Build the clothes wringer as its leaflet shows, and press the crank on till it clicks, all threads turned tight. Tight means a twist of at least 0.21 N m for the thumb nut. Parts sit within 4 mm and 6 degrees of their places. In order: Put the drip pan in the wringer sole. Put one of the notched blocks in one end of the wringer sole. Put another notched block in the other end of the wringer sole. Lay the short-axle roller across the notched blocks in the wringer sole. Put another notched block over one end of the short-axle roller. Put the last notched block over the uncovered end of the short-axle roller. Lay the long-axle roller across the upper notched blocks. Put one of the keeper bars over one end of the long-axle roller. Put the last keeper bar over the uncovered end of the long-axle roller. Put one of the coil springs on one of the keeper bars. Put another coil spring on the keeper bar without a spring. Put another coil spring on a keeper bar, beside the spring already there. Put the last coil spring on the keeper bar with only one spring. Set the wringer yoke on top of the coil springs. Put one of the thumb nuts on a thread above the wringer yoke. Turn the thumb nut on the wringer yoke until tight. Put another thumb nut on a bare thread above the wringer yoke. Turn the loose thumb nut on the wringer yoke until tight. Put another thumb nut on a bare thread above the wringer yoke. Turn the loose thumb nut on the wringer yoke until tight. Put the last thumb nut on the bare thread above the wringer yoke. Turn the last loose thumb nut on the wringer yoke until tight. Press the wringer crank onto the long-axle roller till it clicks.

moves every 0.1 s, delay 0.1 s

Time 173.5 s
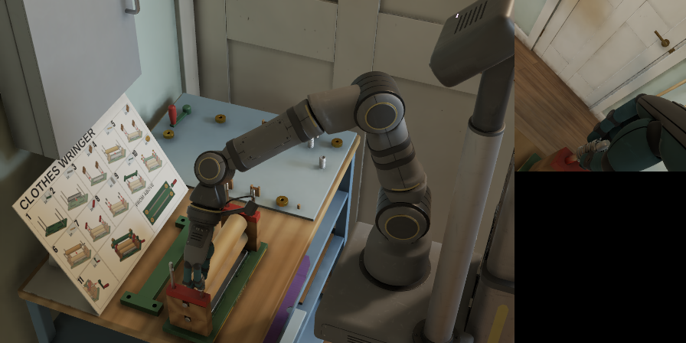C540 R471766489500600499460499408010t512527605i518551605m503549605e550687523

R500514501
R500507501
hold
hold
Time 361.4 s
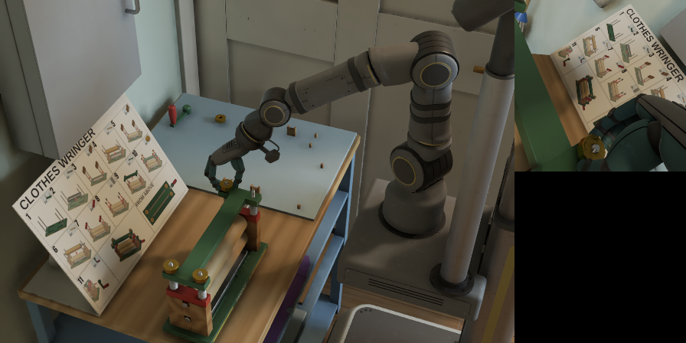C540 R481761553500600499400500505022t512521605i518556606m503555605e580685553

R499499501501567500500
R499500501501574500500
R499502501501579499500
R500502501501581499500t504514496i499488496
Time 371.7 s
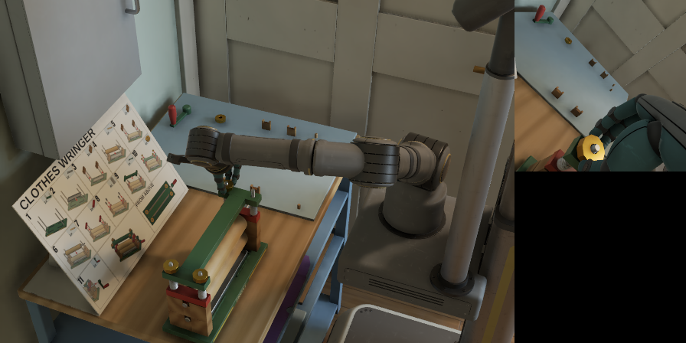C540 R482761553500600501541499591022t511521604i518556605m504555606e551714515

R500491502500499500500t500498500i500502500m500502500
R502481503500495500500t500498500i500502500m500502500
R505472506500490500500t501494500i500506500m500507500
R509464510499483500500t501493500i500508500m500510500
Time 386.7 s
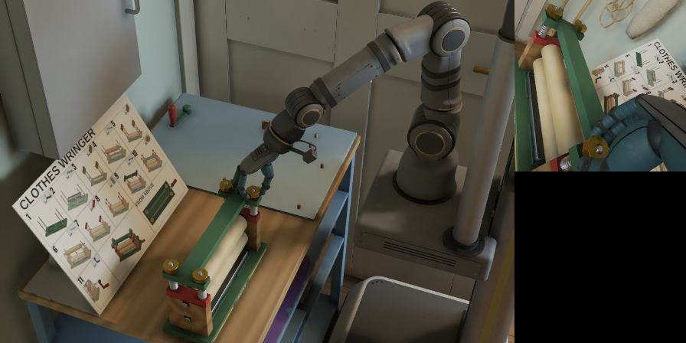C540 R496761546499600498402499479022t513524604i518557605m503559606e590685581

R498499501501555501500
R497499501501565501500
R497499502502573501500
R497499502502577502500
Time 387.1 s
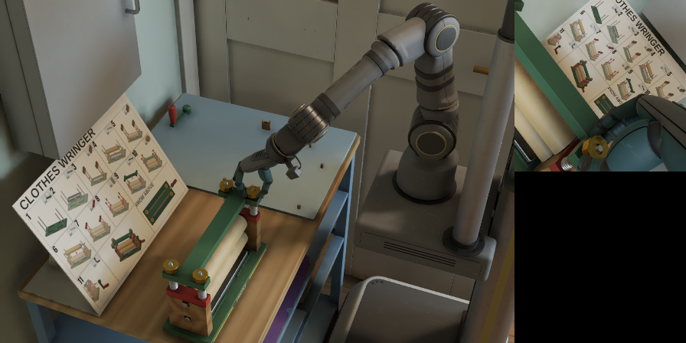C540 R496761546499600499405500533022t514524604i518557605m503559606e583686582

R498499503502579501500
R498499503502579501500
R499500503502580500500
R500500503502578499500
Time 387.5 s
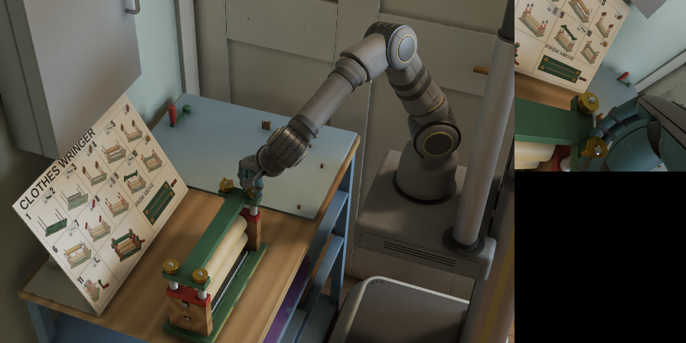C540 R495761546498600500459499591022t514522604i518556605m503557606e562694578

R501500502502560499500e467535473
R501500502502537499500
hold
hold
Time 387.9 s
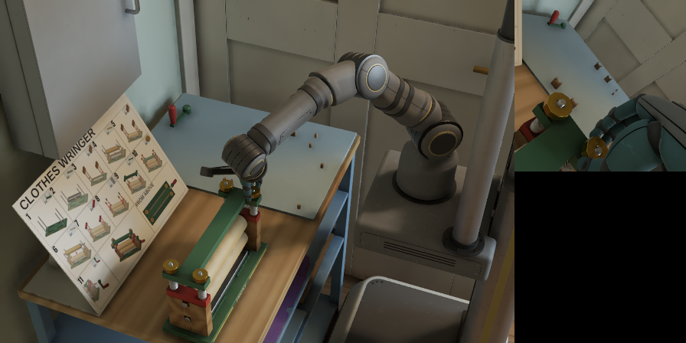C540 R495761547499600502527498596022t513522604i518556605m503557606e550705570

Rt499511497i500494498m501495498
Rt499513497i500493498m501494498
Rt499511497i500494498m500495498
R502499500499493500500t500505499i500497499m500498499e507493499
R503499501498484500500t501500500i499500500m499500500
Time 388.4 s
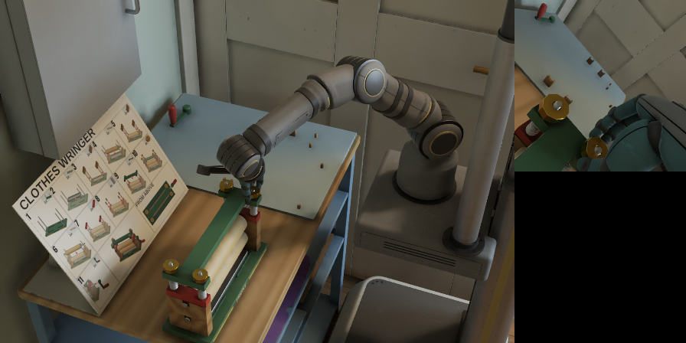C540 R495761547500600503531497595022t513522604i518556605m503557606e550706569

R503499501497465500500t500499500i499501500m500501500
R502499501498446500500t499498500i499501500m500502500
R501499501499431500500t499498500i500502500m500503500
R501498501500423500500t499496500i500504500m500505500
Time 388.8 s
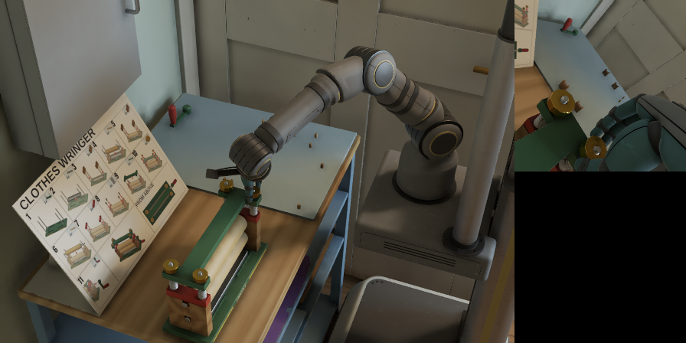C540 R495761547499600500505500600026t515519604i517558605m503558606e555700571

R501498501501421500500t499494500i500506500m500506500
R501499501501420500500t499496500m500504499
R501500500501423500500
R502500500500425500500t499500500
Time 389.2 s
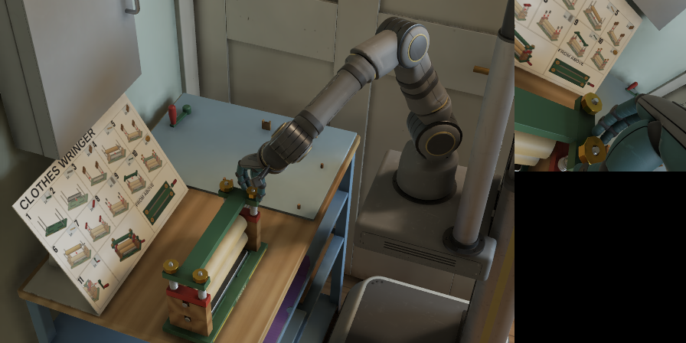C540 R495761547500600499431500572036t514515604i517563605m503564606e572689579

R501499501500432501500
R500498501499439501500
R499497502499447502500m501500500
R498497502499451502500
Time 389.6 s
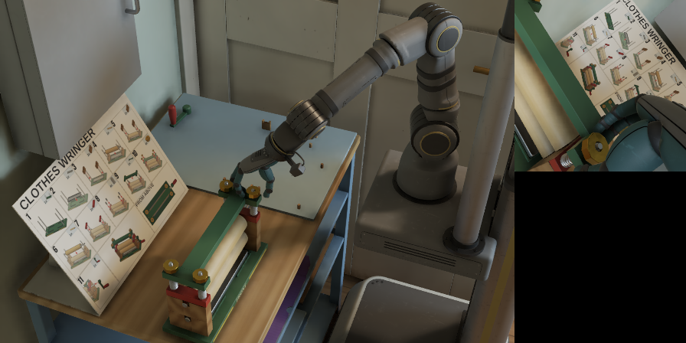C540 R496761546502600500400502506037t513514604i517564605m503565605e587685581

R497497502499453502500
R497498501499453501500
R497498501499451501500
R498498500499443501500
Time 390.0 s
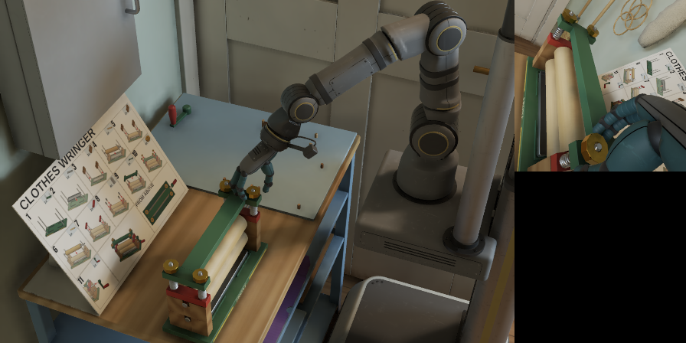C540 R496761547501600500410501456037t513514604i517564605m504565605e588685583

R499499500498434501500
R499499500498426500500
R499499500498422500500
R500499501498420500500
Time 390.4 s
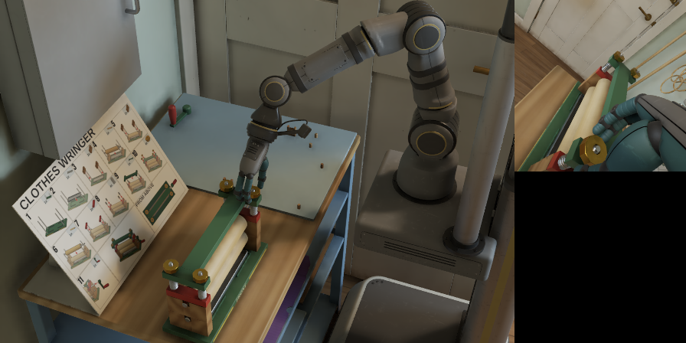C540 R496761546501600501453501412037t513514604i517564605m504565605e577687587

R500500502499420500500
R501500503500419499500
R500500503500421499500
R500501503500439499500
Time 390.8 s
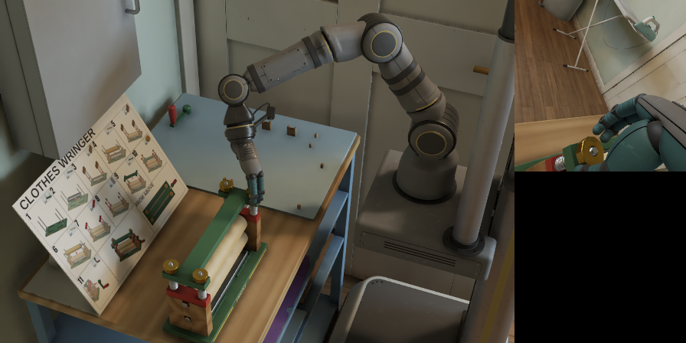C540 R496760546500600499535499406037t513514604i517564605m504565605e557697591

R500501503500462499500
hold
R501500501501494500500
hold
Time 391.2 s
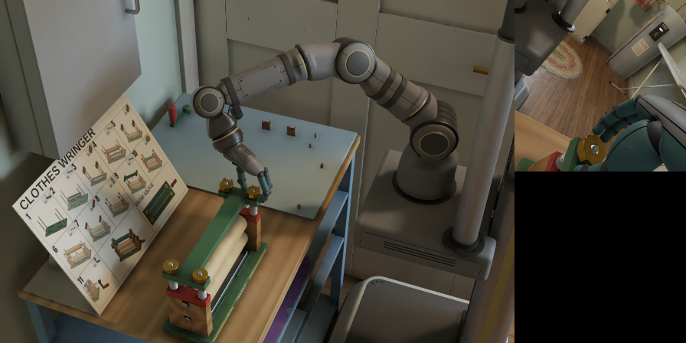C540 R496761547501600499578499437037t513514604i517564605m504565605e546707588

R500499501
Rt500502500i500499500m500499500
R500499501500501500500t500505500i500496500m500496500
R500499501
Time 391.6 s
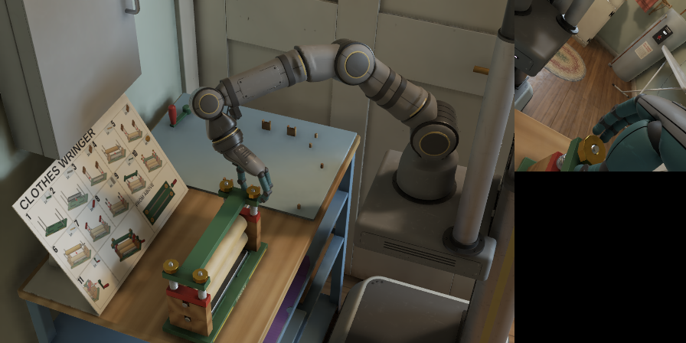C540 R496761547501600500578499438036t513515604i517564605m504564605e546707588

R500499501500502500500t500504500i500496500m500496500
Rt500501500i500496500m500496500
Rt500499500i500496500m500496500
R500499501500502500500i500496500m500496500
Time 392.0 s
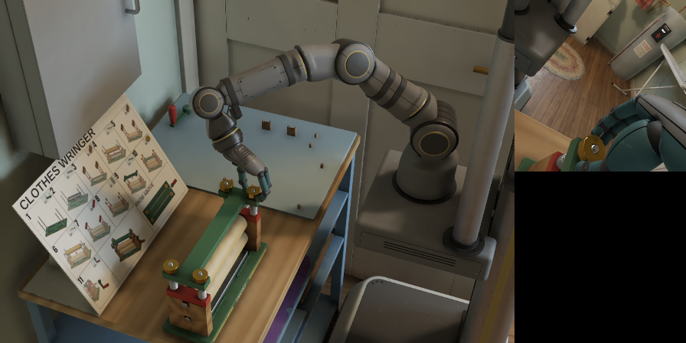C540 R496760547501600500577499437028t513518605i517559605m504559605e546707588

R500499501500508500500i500496500m500496500
R500499501500516500500i500501500m500496500
R500500501500531500500t500503500i500499500m499500500
R500500501500545500500t500508499i500496499m500499499
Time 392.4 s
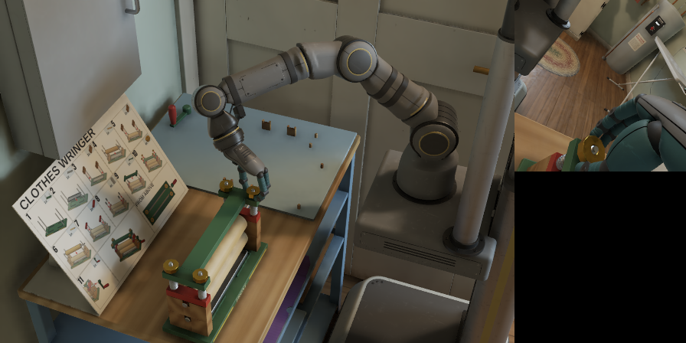C540 R496760547501600500571499430027t513517605i517558605m504556605e547706589

R500500501500560500500t501513497i500492498m500497498
R500499501500571501500t501513497i500491498
R500499501500578501500t503514497i500490498m500496499
R500499501499581501500
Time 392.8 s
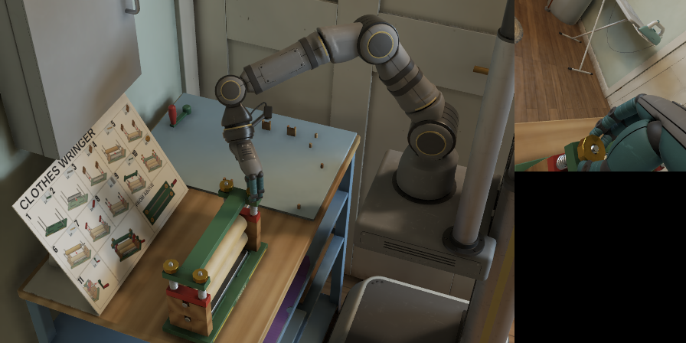C540 R496761546501600500519500402023t511520604i518556605m504555604e558696592

R500499501499582500500i499492498
R500500502499581500500
R500499502499573501500
R500499502500563501500
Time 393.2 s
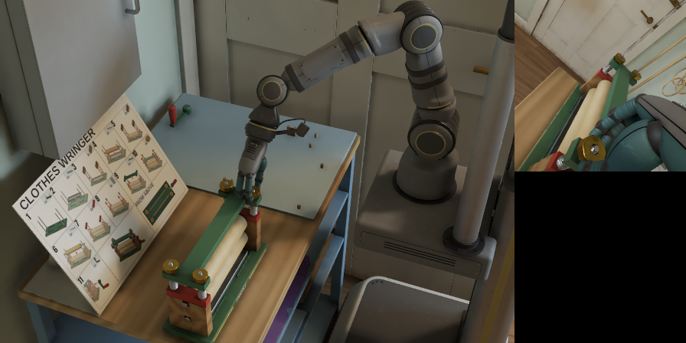C540 R496761547501600500438501421022t511520604i518556605m503555605e578687587

R501499501500554501500
R501499500500549501500t504512497i499490497
R500499500500547501500
R500499500500547502500
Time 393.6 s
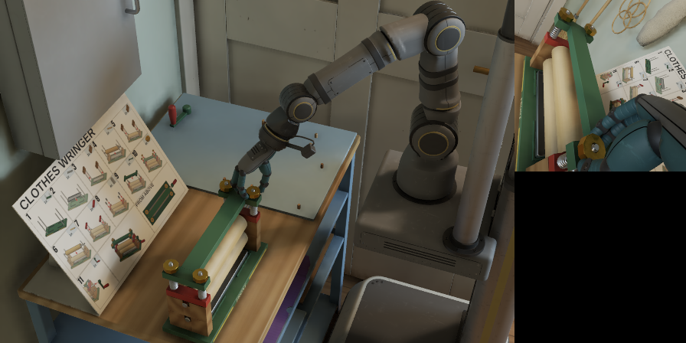C540 R496761547501600500405501469022t512521604i517557606m503555605e588685582

R500499500500549502500
R499499500500557502500
R499499500501567502500
R499499501501575502500
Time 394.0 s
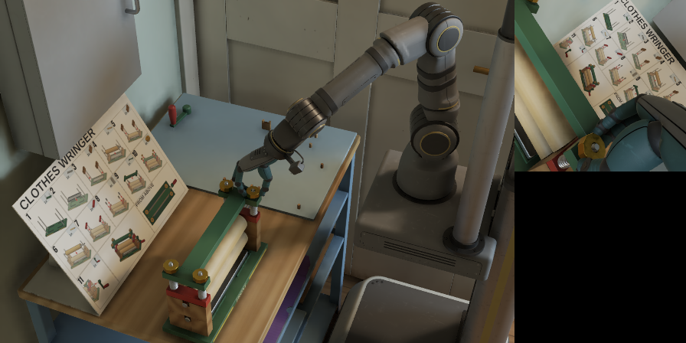C540 R496761547501600499402501521022t513522604i517557605m503555605e586685581

R499499501501580502500
R499499501501582502500
R499499501502582501500
R500499501502582500500
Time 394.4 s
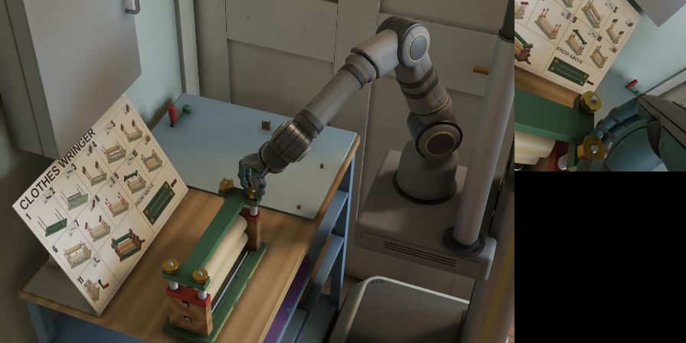C540 R496761547499600498449501586022t512520604i517556605m503555605e570690578

R500499501502579499500
R501499501502560499500
R500499501502537499500
hold
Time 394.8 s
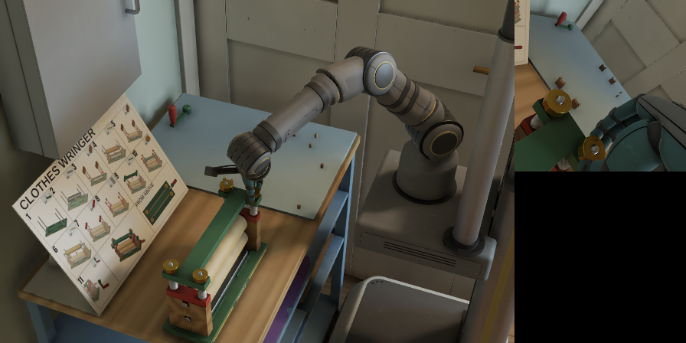C540 R496761547500600500523500597022t512520604i517556605m503555605e554702570

R500499501
hold
hold
R500499501500491500500t503511497i500493498m500498499
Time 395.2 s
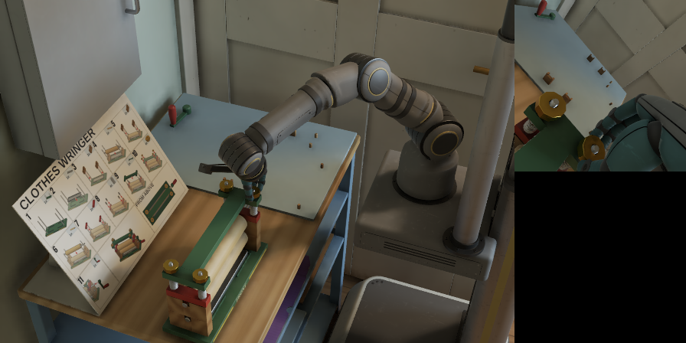C540 R496761547500600501532499595022t512520604i517556605m503555605e551704569

R499499501500480500500t501504499i500497499m500499499
R499499501499460500500t500499500i500501500m500501500
R499499501499443500500i500501500m500501500
R499499501500430500500t500498500i500501500m500502500
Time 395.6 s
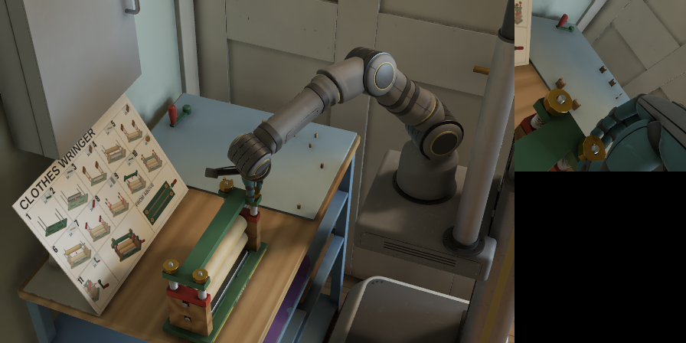C540 R496761547500600500509500600025t512519604i517558605m503556605e554702570

R500499500500423500500t499498500i500502500m500502500
R501499500501421500500t499495500i500505500m500506500
R501499501500421500500t500495500i500506500m500507500
R502499500500423501500t501498500
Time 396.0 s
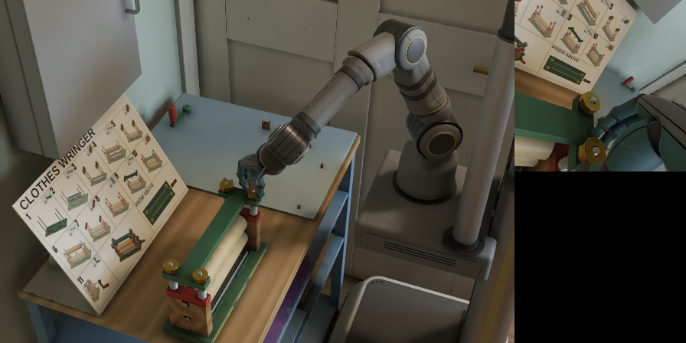C540 R495761547500600500436500576032t512515604i517561605m503560605e569691577

R502500501500426500500
R501499501500433501500
R500499501499441501500i501500500
R498497501499448502500
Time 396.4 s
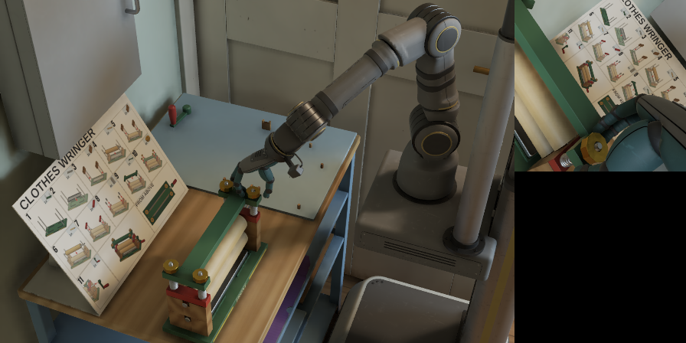C540 R496761546502600500400501510037t513514604i517564605m503564605e585685581

R498497501499452502500
R497497502499453501500
R497498502499453501500
R497498501499450501500
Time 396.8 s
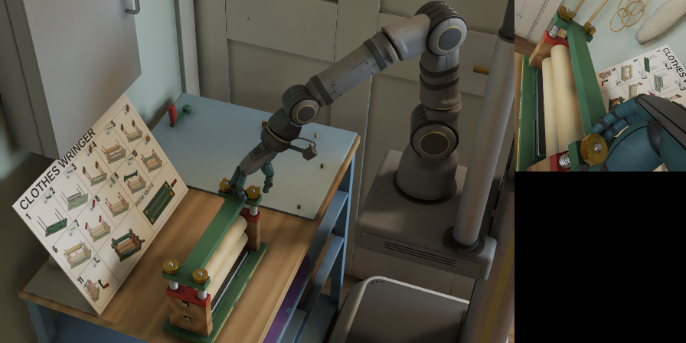C540 R496761547501600501409501460037t513514604i518564605m503564605e588685582

R498498500498442501500
R499498499498432500500
R499499499498425500500
R500499500498421500500e436526523
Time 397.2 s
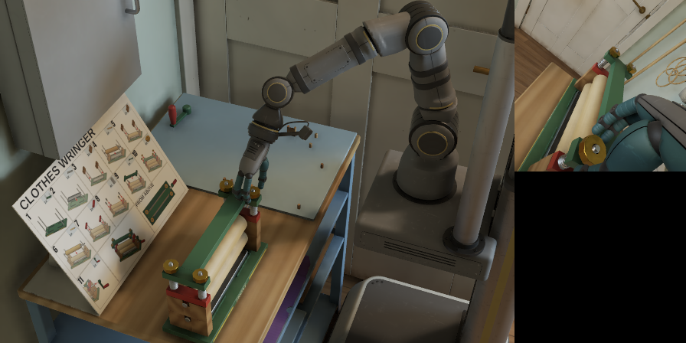C540 R496761547501600501448501415037t513514604i518564605m503564605e580686585

R500500501498420500500
R501500503499420500500
R500500504500420500500
R500500503500424500500
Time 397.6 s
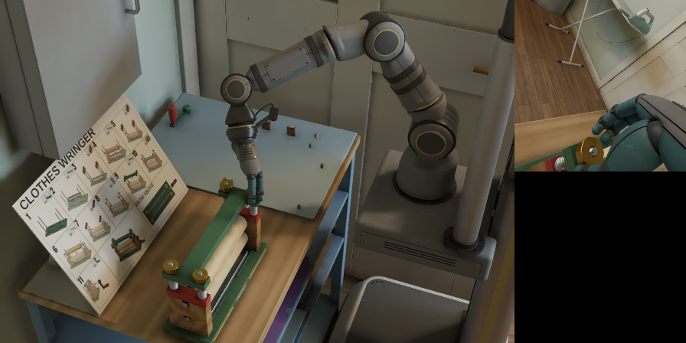C540 R496760546500600499529499404037t513514604i518564605m503564605e561695591

R500501503500443499500
hold
hold
R500500502501495500500
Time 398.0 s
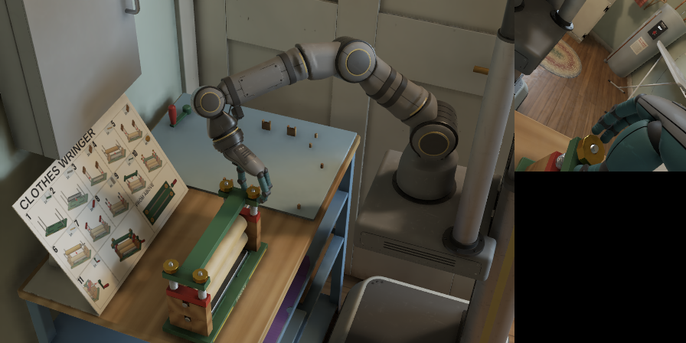C540 R496761547501600499577499436037t513514604i518564605m503564605e547706589

R500499501
hold
hold
R501500501500501500500t500503500i500497500m500498501
Rt500505500i500495500m500496501
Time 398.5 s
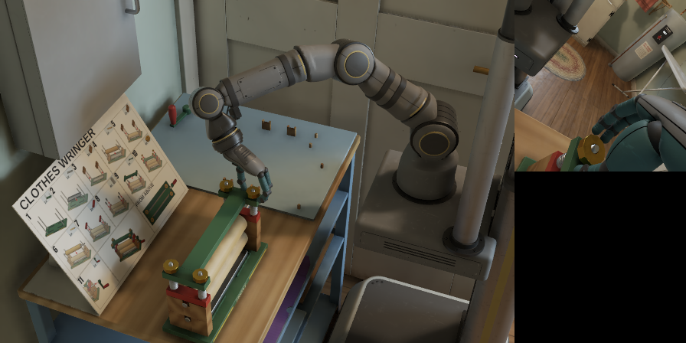C540 R496761547501600500578499438037t513514604i518564605m503564605e546707588

R501500501500502500500t500505500i500495500m500496500
Rt500504500i500495500m500494500
R500499500500502500500t500499500i500495500m500494500
R500499500500503500500i500495500m500495500
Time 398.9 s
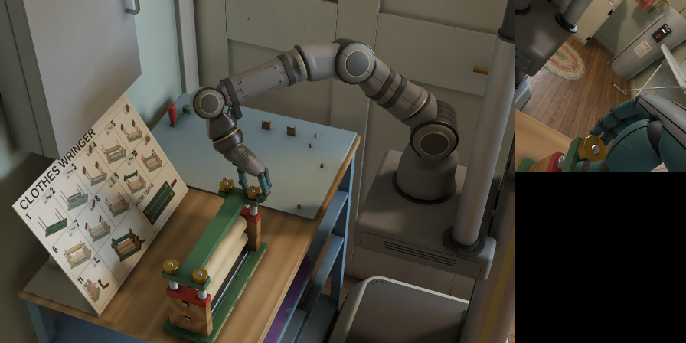C540 R496761547501600500578499437028t513518605i518559605m503560605e546707588

R500499500500509500500i500499500m500494500
R500499501500518500500m500494500
R500499501500533500500t500502500i500498500m500499500
R500499501500548500500t500507499i499494499m500498499
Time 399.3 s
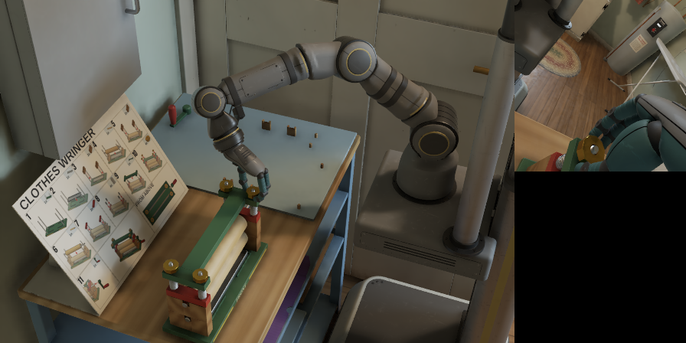C540 R496761546501600500573499431026t513517605i518557606m503554606e547706589

R500500501500563500500t501513498i499491498m501497498
R500500501500573500500t501514497i499490497m501495498
R499500502499579500500
R499499502499581500500t502515497i499490497m500494498
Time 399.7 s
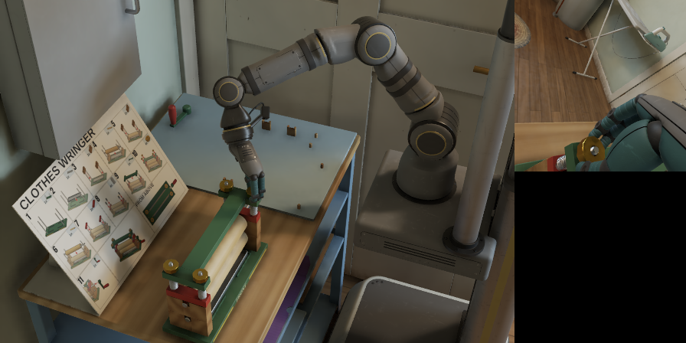C540 R496761546501600500525500403023t512518605i518554606m504554606e559696592

R500500503500581501500
R500500503500580501500m500495498
R500499503500571501500
R501499503499561501500
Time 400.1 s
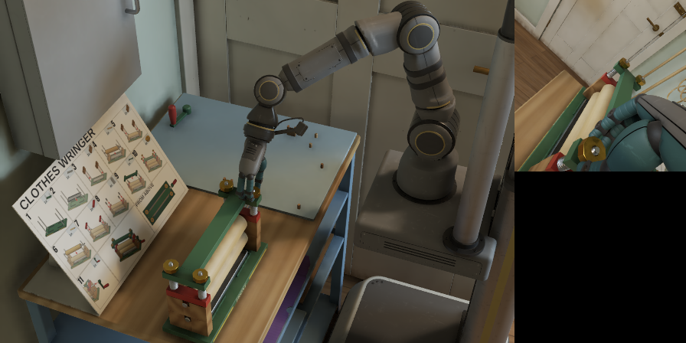C540 R496761546501600500443501418022t512519605i518555605m503554606e579686586

R501499502499552501500
R501500501499548501500
R501500501500547501500
R500500500500547501500
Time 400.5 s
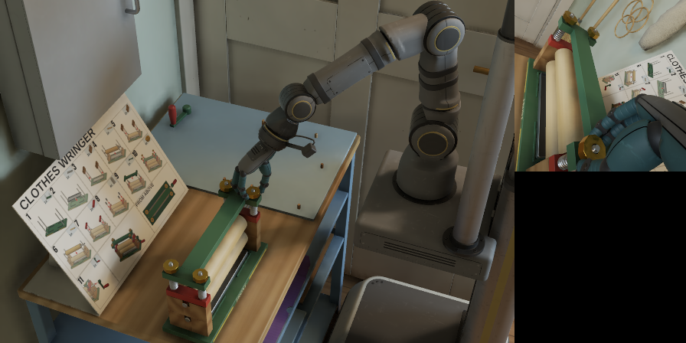C540 R496761547501600499406501466022t513521604i518556606m503555606e588685582

R500499501501550501500
R500499501501559501500
R500499501501569501500
R500499501501576501500
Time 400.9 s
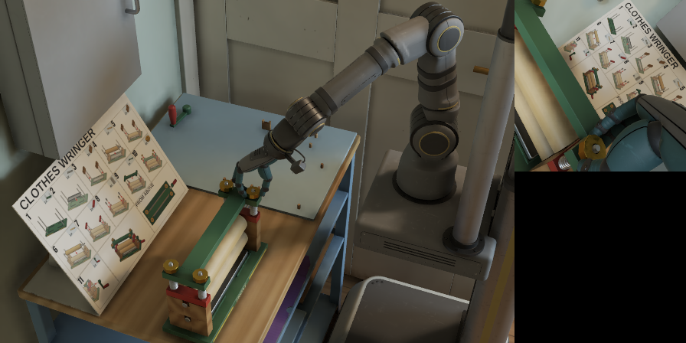C540 R496761547501600499401501516022t512521604i518557606m503555606e586685581

R500499501502580502500
R500499502502581501500t502512497i499486496m501492497
R501499501502582500500
R501500501502582500500
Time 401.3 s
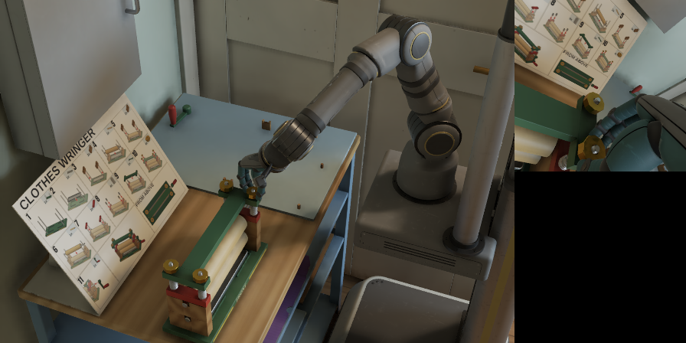C540 R495761547500600498444501583022t512520605i518556606m503555606e569691578

R502500500502576499500i500489497m500494498
R502500500502555499500
R501499500502532499500
hold
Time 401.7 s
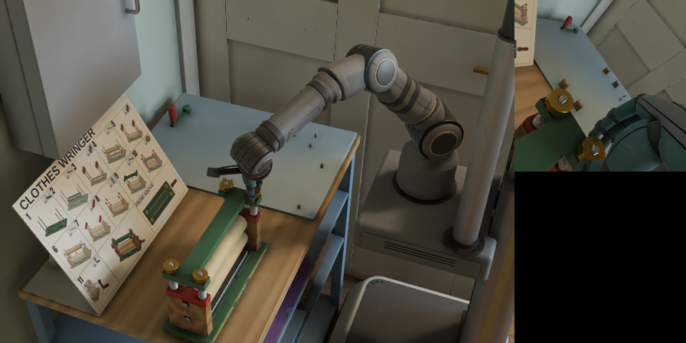C540 R496761547499600500520501598022t512520605i518555606m503554606e553702570

hold
hold
Rt503512497i499490497m501495498
R500499500500498500500t502509498i499492498m500497499
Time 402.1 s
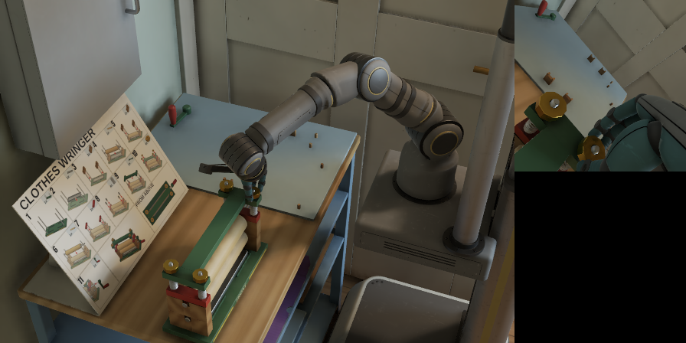C540 R496761547500600501532499595022t512520605i519555606m503554606e551704569

R500499500500491500500t500503500i500498500m500499500
R500499500500479500500t500499500i500501500m500501500
R500499501499459500500t500498500i500501500m500501500
R499500501499441500500t500498500i500501500m500502500
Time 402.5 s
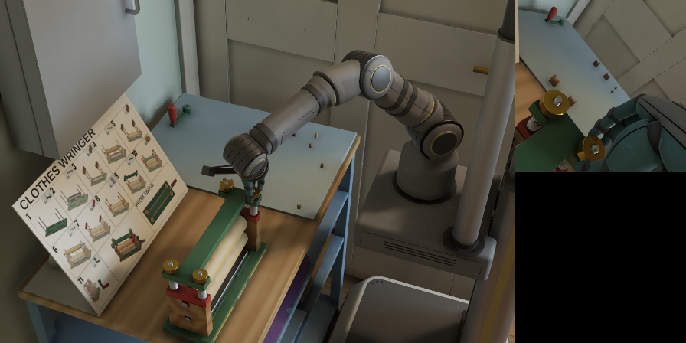C540 R496761547500600501521499598025t513519605i519557606m503556606e552703569

R500499501500429500500t500497500i500502500
R500499501501423500500t500495500i500508499m500508499
R501499500501421500500i499507499
R501499500500421500500t500498500m501506499
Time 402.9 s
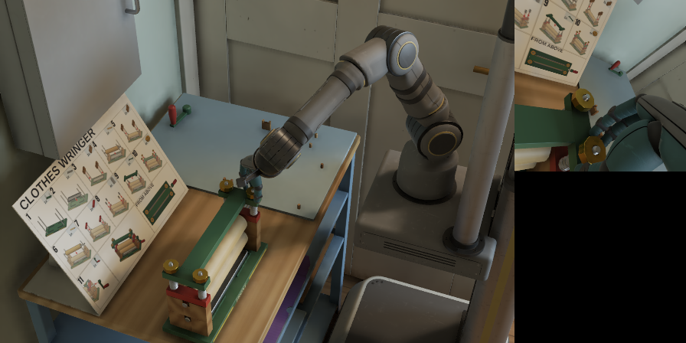C540 R495761547499600500451500587034t513515605i519562606m503561606e564693575

R501500500500422500500i499501500
R502500501500425500500t500501500
R501499501500433501500
R500498501499443501500
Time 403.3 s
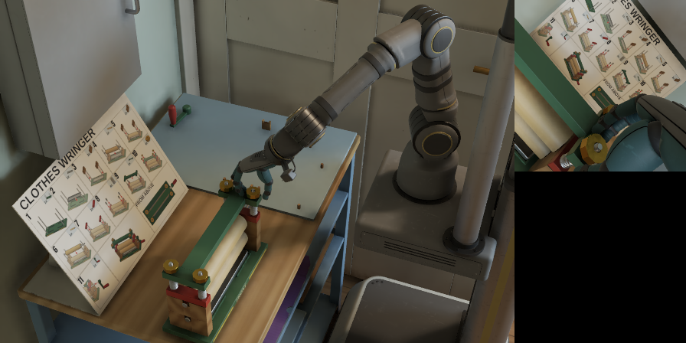C540 R496762546502600500403501524038t513514605i518564606m504565605e582686581

R498497502499450502500
R497498502499453501500
R497497502499453501500
R497498501499453501500
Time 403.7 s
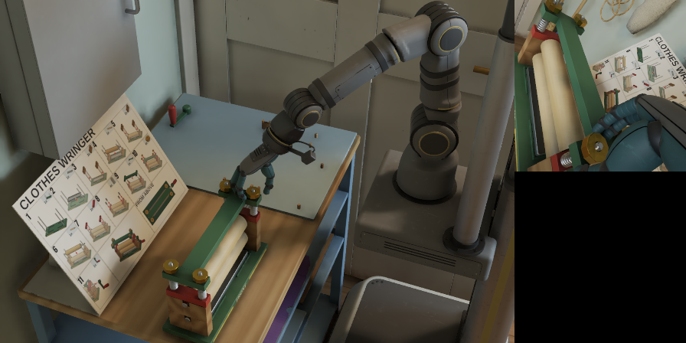C540 R496761547501600500405501469037t513514605i518564606m504565605e588685582

R498498501498450501500
R498498500498441501500
R499498499498432501500
R499498499498424501500
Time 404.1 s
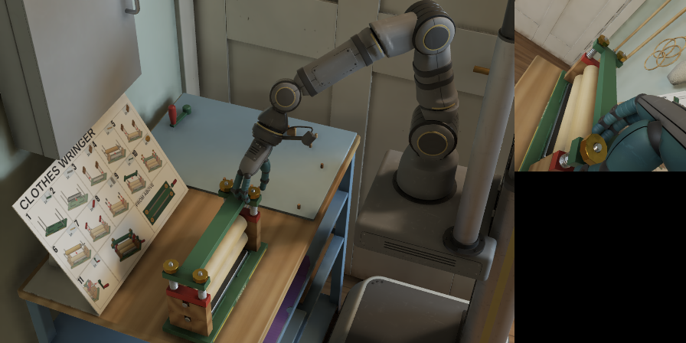C540 R496761547501600501434501425037t513514605i518564606m504565605e583685584

R500499500498421500500e435527524
R500499501499419500500
R500500503499419499500
R500500503500420500500
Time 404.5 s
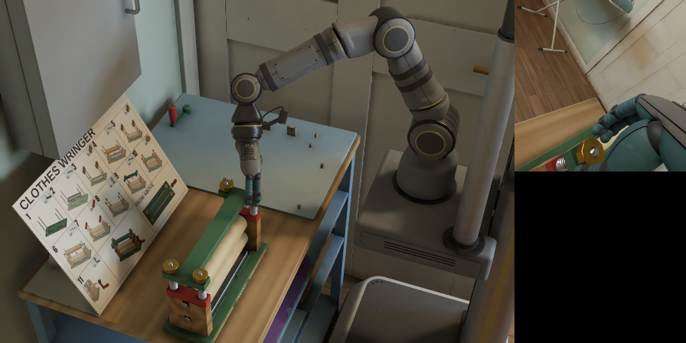C540 R496761546500600500510500401037t513514605i518564606m504565605e566692591

R500501503500426499500
R500501503501446499500
hold
hold
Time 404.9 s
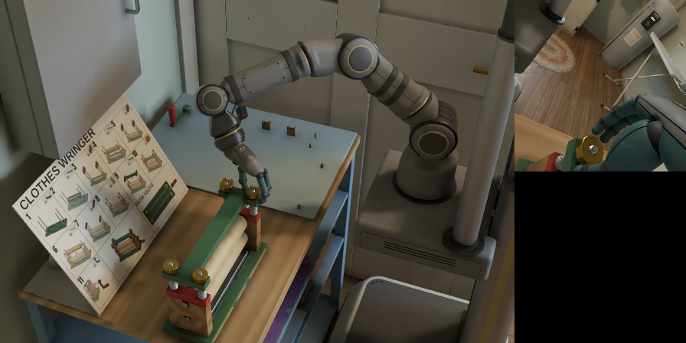C540 R496761546501600499574499432037t513514605i518564606m504565605e548705590

hold
hold
hold
R500500501t500504500i500496500m500497500
Rt500506500i500494500m500495500
